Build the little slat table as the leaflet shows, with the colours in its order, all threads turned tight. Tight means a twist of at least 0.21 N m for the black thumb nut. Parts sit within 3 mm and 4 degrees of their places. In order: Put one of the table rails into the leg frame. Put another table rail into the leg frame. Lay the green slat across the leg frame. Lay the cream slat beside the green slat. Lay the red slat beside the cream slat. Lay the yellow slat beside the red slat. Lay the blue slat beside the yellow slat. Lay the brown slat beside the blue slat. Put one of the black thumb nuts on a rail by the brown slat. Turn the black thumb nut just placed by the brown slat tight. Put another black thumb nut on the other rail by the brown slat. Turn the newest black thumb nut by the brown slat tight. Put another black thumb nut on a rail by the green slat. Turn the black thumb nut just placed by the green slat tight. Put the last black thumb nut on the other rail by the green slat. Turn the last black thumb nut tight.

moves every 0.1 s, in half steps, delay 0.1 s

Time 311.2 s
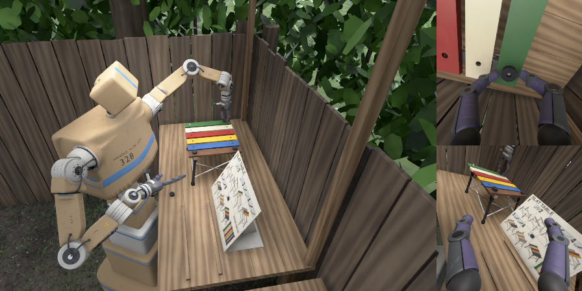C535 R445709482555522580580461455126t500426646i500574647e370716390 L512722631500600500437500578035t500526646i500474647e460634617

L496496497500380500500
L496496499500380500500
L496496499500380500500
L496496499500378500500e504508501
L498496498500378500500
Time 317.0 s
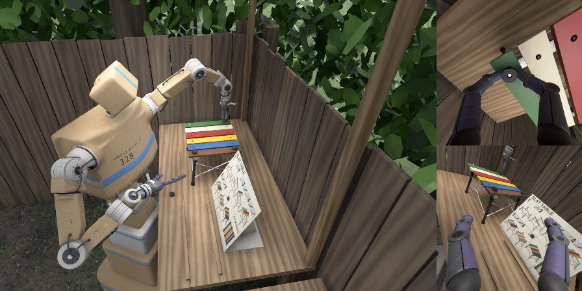C535 R445709482555522580580461455126t500426646i500574647e370716390 L512722631501600500468500405027t500523646i500479647e469625596

L496496497500416500500t500505500i500494500
L496498499500394500500i500496500
L496496499500390500500t500501500
L496496497500390500500t500499500
L496496497500390500500
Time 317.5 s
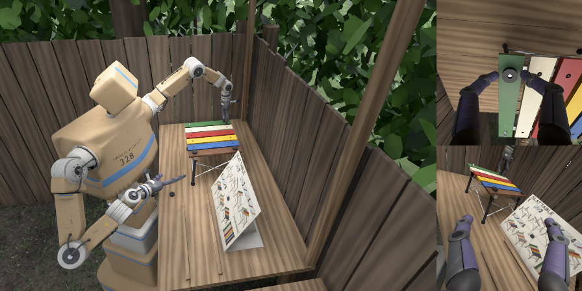C535 R445709482555522580580461455126t500426646i500574647e370716390 L512722631500600500545500411037t500528646i500474647e466623600

L496496497500392500500
L498496498500392498500
L498496498500392500500
L498496500500390500500
L496496499500390500500
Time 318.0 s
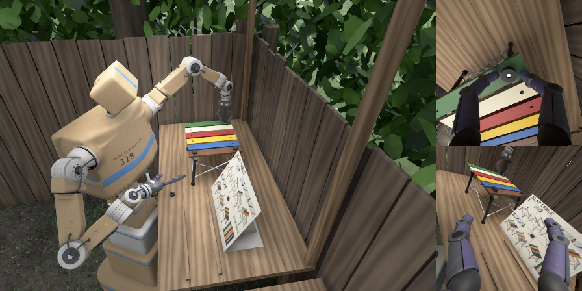C535 R445709482555522580580461455126t500426646i500574647e370716390 L512722631500600500599500488036t500527646i500474647e463624606

L496496499500392500500
L496496497500390500500
L496498497500396500500
L498496498500432500500
L498496500
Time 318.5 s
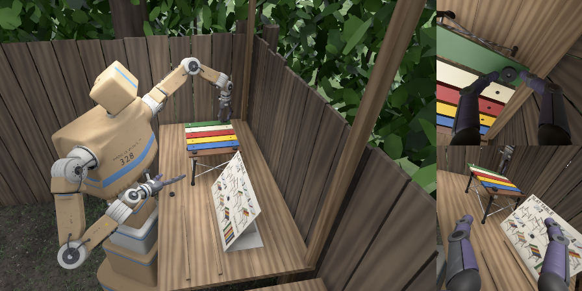C535 R445709482555522580580461455126t500426646i500574647e370716390 L512722631500600500568500573036t500527646i500474647e461626610

hold
hold
Lt500494500i500506500
hold
Lt500494500i500506500
Lt500494500i500501500
